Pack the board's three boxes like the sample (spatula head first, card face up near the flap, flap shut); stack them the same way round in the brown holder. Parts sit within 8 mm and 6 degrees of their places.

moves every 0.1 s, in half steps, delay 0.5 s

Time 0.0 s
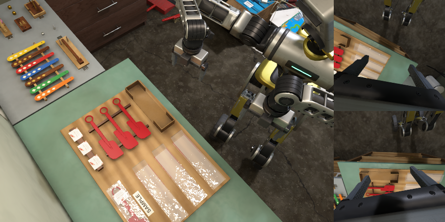C562 R528709402500600500581500441110e527676471 L580691337500600500581500442110e647653317

hold
B500500496
B500500486
B500500471
R499500502 L499500502 B500500457
B500500445
R501500503 L499500502 B500500436
L499500502 B500500430
B500500427
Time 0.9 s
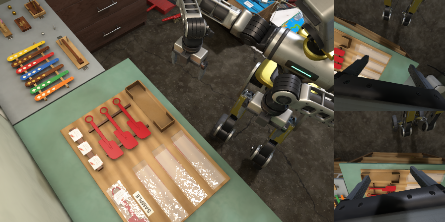C562 R528709409500600500577500437110e530676476 L575691340500600500578500437110e643653317

B500500427
R500500500 B500500430
B500500436
B500500445
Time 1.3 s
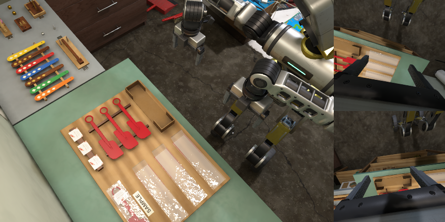C562 R529709432500600500564500423110e543677496 L562691356500600500564500423110e625653319

B500500456
B500500469
R499500497 B500500483
L500500496 B504500495
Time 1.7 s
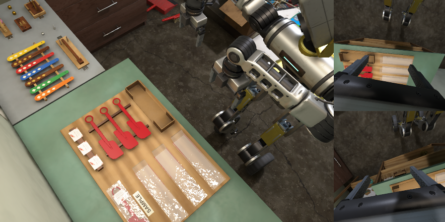C562 R535709455500600500547500412110e562677516 L552691374500600500547500412110e606653325

B515500500
B531500501
B545500499
B554500499
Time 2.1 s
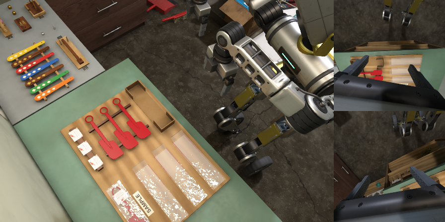C562 R539709464500600500540500408110e573677523 L549691381500600500540500408110e597653330

B556500499
R498500499 B552500499
B543500499
B529500499
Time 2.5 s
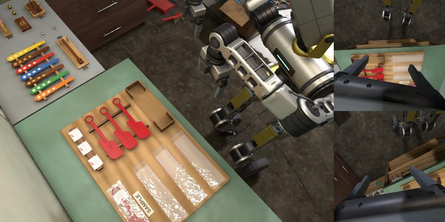C562 R528709459500600500540500408110e562676519 L539691376500600500540500408110e586653325

L503498502 B512500500
B501500509
B498500526
B499500544
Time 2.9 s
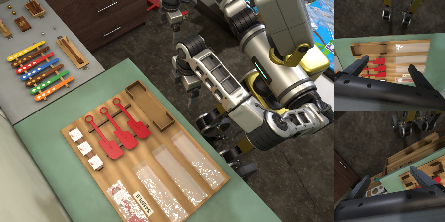C562 R507709450500600500539500408110e542676510 L517692367500600500540500408110e566653316

R498500496 B500500555
L501500498 B500500559
B500500554
B500500542
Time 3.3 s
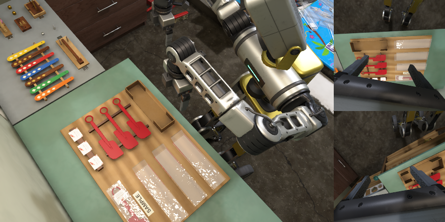C562 R503709446500600500542500409110e536676506 L516691364500600500542500409110e565653313

B501500523
L499500502
R501500503
L499500502
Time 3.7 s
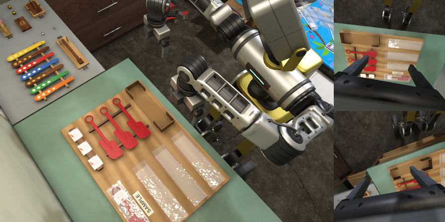C562 R497709425500600500558500419110e519676492 L525691347500600500558500419110e581653307

hold
hold
R494508494501508498460 L496510491501492498468
R485516487503518495460e487490483 L492522482505482496500
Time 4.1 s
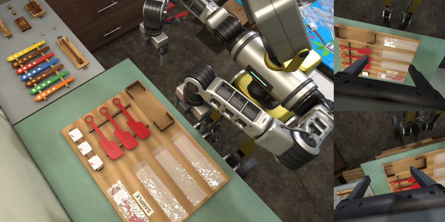C562 R496709423500600500560500420110e515676489 L526691345500600500560500420110e584653306

R473528475506532490460e476486470 L483540465509466492500
R463538465508546486460 L480556451510454490500
R457544459507554483460 L476564445513448489500
R455546458506556482500 L474566441515444490500
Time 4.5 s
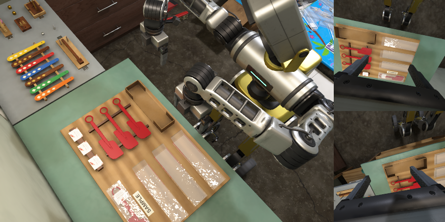C562 R496709422500600500558500419101e515676488 L525692344500600500562500421108e584653306

R455546458504556481500 L474568441517442491500
R455546458501556482500e470504452 L474568441517444494500
R455546458498556483500 L476566442518444497500
R455546458497556482500 L476566442517444498500
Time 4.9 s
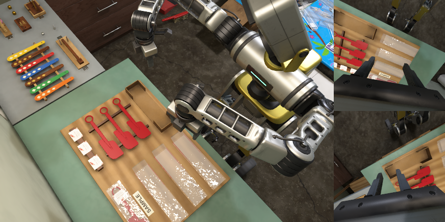C562 R487718414513599504525500403028e509671480 L521704333506599511586500449078e583660301

R455546458494556483500 L475568444519444499500
R455548458492556482500 L473568443518444501500
R455546458491556483500 L474566441517444503500
R455546458490556485500 L474566441518444506500
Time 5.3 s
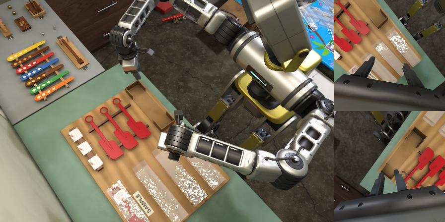C562 R479727407526597498489500401028e503671469 L516717322504597525599500484078e584670295

R459542463488552489500 L476564442517446507500
R465536468489544491500 L477560448514448508500e525534480
R475524479492530493500 L483544462509462508500
R486512488495516497500e497504494 L489528475506476506500
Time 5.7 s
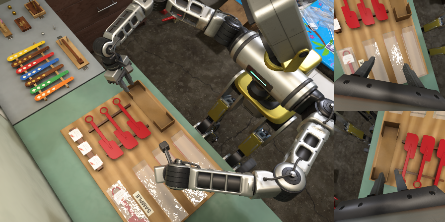C562 R468738396535591478444501417028e498675461 L509734308488592538595500531078e587681290

R496504495498506499500 L494512487502488504500
hold
hold
hold
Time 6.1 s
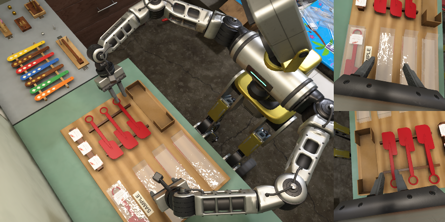C562 R461745391532587463424501435028e496680458 L506744299472587540581500558078e592689286

hold
R502508497 L502510501
R507520492 L503522502500498500497
R512536486 L502540504
R514548483499500502497 L501552503500498500497
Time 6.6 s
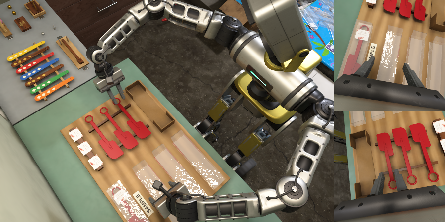C562 R461745390532587462422500437028e496680457 L505746297468587539578500563078e593690285

R516554484500500500496 L500558504
R516552484500500500497 L499552506500500500497
R512538486 L499536506
R508526491500500500497 L498522503500500500497
R503514495 L499510502
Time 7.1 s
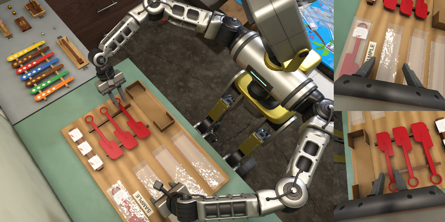C562 R463751388532587462423500437027e495682456 L505752298468587539577500563072e593694285

R501506498500500500497 L500504500500500500497
L500502500
R500500500500500500497 L500500500500500500497
hold
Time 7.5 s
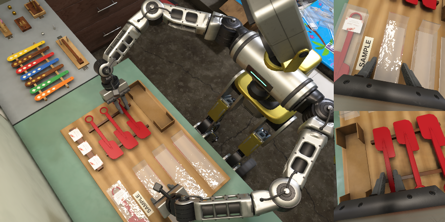C562 R466761385531587461423500437019e494686454 L505762299468587539577500564066e592698286

R500500500500500500497
R502498501 L500498500500500500496
R503490502500500500496 L500488500
R506476501 L502476501
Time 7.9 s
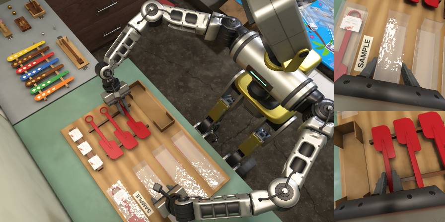C562 R466762384532587462423500437013e494686454 L505763299468587539577500564061e592699286

R517458507 L506462513
R526446515 L515454530
R536446530498500499500 L530460556
R541454537 L541468577
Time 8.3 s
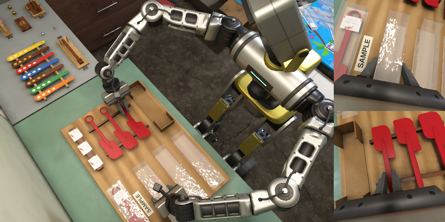C562 R466761384532587462423500437013e495686454 L505762299468587539577500563062e592698286

R534470533e512496535 L548474590e531462483
R522482522e514502531 L550478593
R510494510 L550482593
L546482589
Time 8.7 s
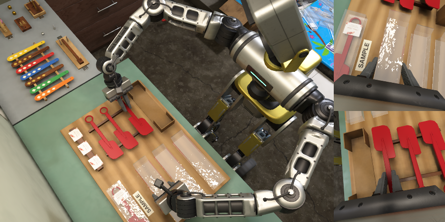C562 R471751388531587461423500437013e497682462 L508753305468587538577500564062e597692283

L534486566
L523490541
L511496520
hold
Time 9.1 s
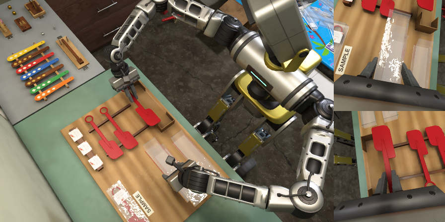C562 R476746393532586461423500437013e501681470 L517749323468587538577500564062e602684280

hold
hold
R505498496
R509498489
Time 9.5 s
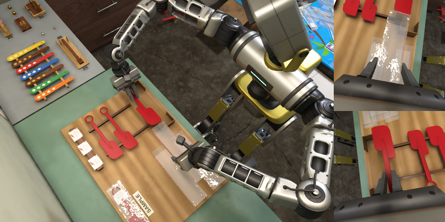C562 R476746393532586461423500437013e501681470 L524746335468587538577500564062e603681280

R517498478
R524500470
R532500461
R539500453
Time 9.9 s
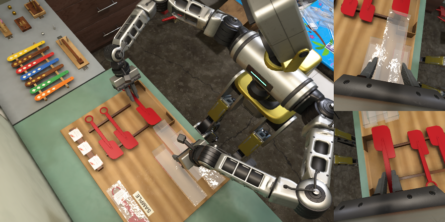C562 R477746393532586461423500437013e501681470 L524746335468587539577500564062e603681280

R546502444
R551502439e487484462
R552502438
R550500441
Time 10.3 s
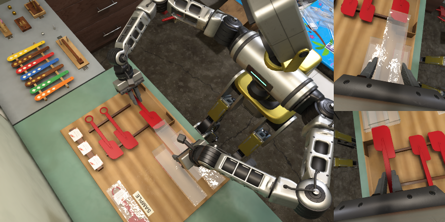C562 R482746386532586461423500437013e500681468 L524746335468587539577500564062e603681280

R543502449500500500500 L500500500
R536502458
R523502472
R514502483
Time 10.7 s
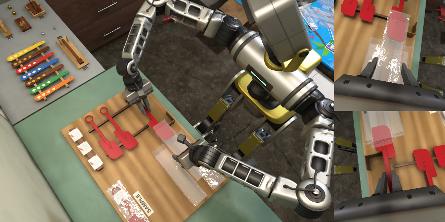C562 R492747374532587461423500437013e497678460 L524746335468587539577500564061e603681280

hold
R501500498
hold
hold
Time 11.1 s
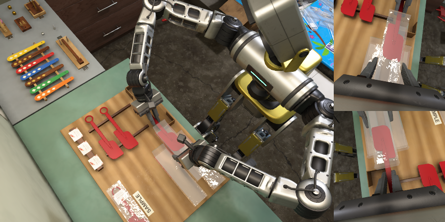C562 R500747364532587461423500437013e495677453 L524746335468587539577500564062e603681280

R500500500
R500500500500500500513
hold
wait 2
R500498500
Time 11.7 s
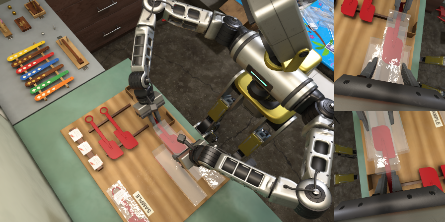C562 R501747363532587461423500437013e495677452 L524746335468587539577500564062e603681280

R500492500
R500480500
R500464500
R496454500500502500500
R479458500498510499500e507480511
R461472500497522498500
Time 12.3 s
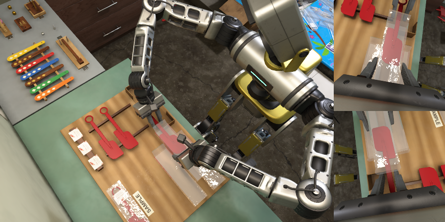C562 R501747363532587461423500437026e495677452 L524746335468587539577500564062e603681280

R439492502495536497500
R421510501493548496500
R411520502493554496500
R408520500492554498500
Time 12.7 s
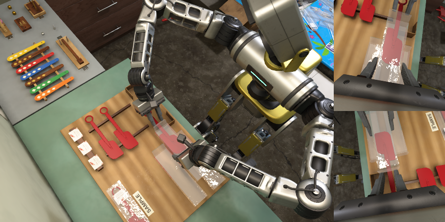C562 R500739363531586460422500438026e496673454 L524746335468587539577500564062e603681280

R408520500491554499500
R408522503491554499535
R408522503491554499500e497514498
R407520502490556501500e495514493
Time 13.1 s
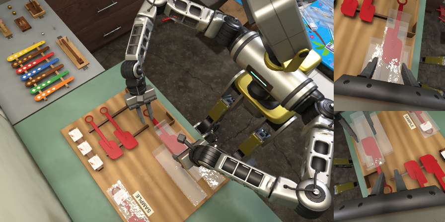C562 R483739364518583448405500468026e497675458 L524746335468587539577500564062e603681280

R408520500491556504500e493514484
R408520500491554504500e491518479
R408520500493554505500e491516472
R408520503493556505500e489518466
